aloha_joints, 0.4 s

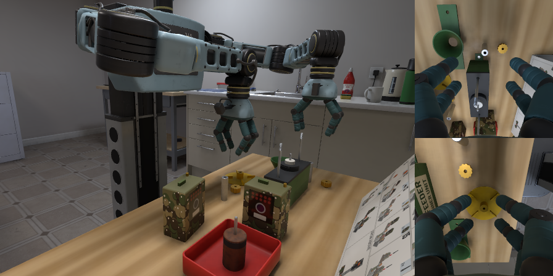R joints 78 25 -91 114 78 -89 -90, 357 -24 108, -1 -1 -100, -100 0 1, 30, tips 19 -23 131, 19 23 131, -19 23 131, -19 -23 131. L joints 80 33 -79 88 81 -95 -126, 516 133 161, 0 -1 -100, 100 -1 0, 64, tips 18 40 131, 19 -40 131, -19 -40 131, -19 40 131. Torso joints 669. Base. Camera 693 -576 298, -60 76 -25, 78 62 2
[1.390, 0.575, -1.370, 1.538, 1.415, -1.660, -2.206, 0.58, 0.018, 0.040, 0.131, 0.019, -0.040, 0.131, -0.019, -0.040, 0.131, -0.019, 0.040, 0.131, 1.363, 0.438, -1.594, 1.993, 1.356, -1.554, -1.577, 0.27, 0.019, -0.023, 0.131, 0.019, 0.023, 0.131, -0.019, 0.023, 0.131, -0.019, -0.023, 0.131, 0.669, 0.000, 0.000, 0.000]

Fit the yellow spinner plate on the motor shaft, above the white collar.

[1.290, 0.613, -1.410, 1.519, 1.340, -1.552, -2.256, 0.58, 0.018, 0.041, 0.131, 0.019, -0.041, 0.131, -0.019, -0.040, 0.131, -0.019, 0.041, 0.131, 1.296, 0.363, -1.653, 1.906, 1.266, -1.488, -1.569, 0.27, 0.019, -0.023, 0.131, 0.019, 0.023, 0.131, -0.019, 0.023, 0.131, -0.019, -0.023, 0.131, 0.669, 0.000, 0.000, 0.000]
